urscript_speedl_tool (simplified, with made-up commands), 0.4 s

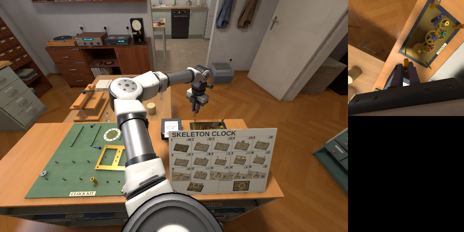R 122 518 558, 0 100 -1, 71 -1 -70, 15. Base. Camera 663, 0 71 70, 100 0 0

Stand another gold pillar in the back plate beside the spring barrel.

speedl(in_tool([0.024, 0.005, 0.029, 0.01, 0.00, 0.00]), a=5)
rq_move(255)
set_base([0.000, 0.000, 0.000])
